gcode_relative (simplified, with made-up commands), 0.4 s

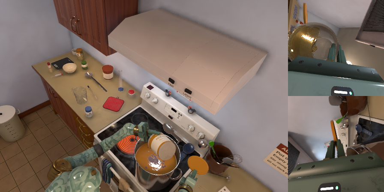R 579 -277 360, 95 19 -26, -26 -5 -97, 8. L 564 -6 452, 31 -88 36, 13 41 90, 7. Base. Camera 7 -360 1375, 54 48 -69, 71 -70 7

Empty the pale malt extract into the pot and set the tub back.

T1 G91 G1 X0.0 Y0.0 Z0.0 A0.0 B0.0 C0.0 S0.0
T2 G91 G1 X0.8 Y3.2 Z1.2 A-1.5 B0.5 C0.0 S0.0
